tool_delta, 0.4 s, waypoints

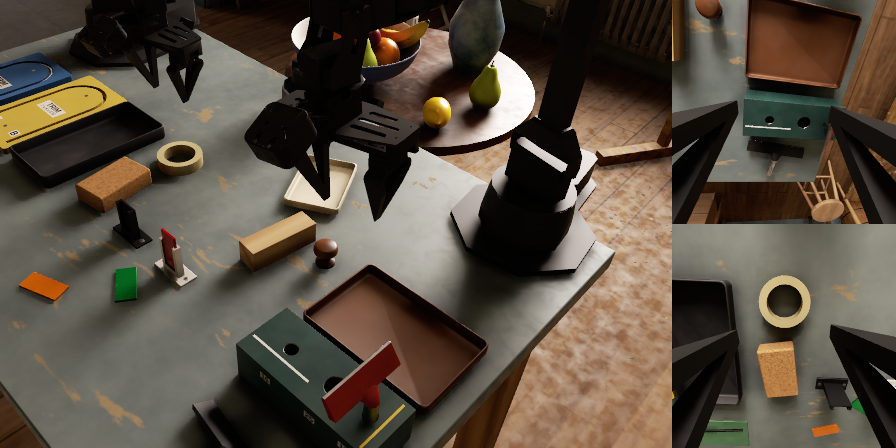R -235 499 881, 3 100 4, 79 0 -62, 66. L 34 422 526, 10 99 -7, 78 -12 -61, 66. Camera 641, 3 65 76, 100 -5 0

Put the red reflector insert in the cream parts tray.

R500499500500500500500 L497492503500497500500
